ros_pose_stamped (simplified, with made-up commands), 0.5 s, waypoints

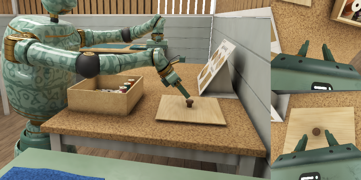R 753 -25 879, 61 20 -77, 32 -95 1, 60. L 582 249 962, 0 0 -100, -100 0 0, 46. Base. Camera 798 -1072 1202, -24 93 -29, 97 25 0
right_pose: {position: {x: 0.7534, y: -0.0255, z: 0.8792}, orientation: {x: -0.927, y: -0.153, z: -0.339, w: 0.052}}
right_gripper: {position: 0.0601}
left_pose: {position: {x: 0.5817, y: 0.2495, z: 0.9616}, orientation: {x: -0.707, y: 0.707, z: 0.001, w: 0.002}}
left_gripper: {position: 0.0456}
base: {forward: 0.0000, left: 0.0000, turn_left: 0.000}

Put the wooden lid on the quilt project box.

right_pose: {position: {x: 0.7799, y: -0.0171, z: 0.8350}, orientation: {x: -0.926, y: -0.153, z: -0.342, w: 0.053}}
left_pose: {position: {x: 0.5816, y: 0.2494, z: 0.9615}, orientation: {x: -0.707, y: 0.707, z: 0.001, w: 0.002}}
base: {forward: 0.0002, left: 0.0000, turn_left: 0.000}
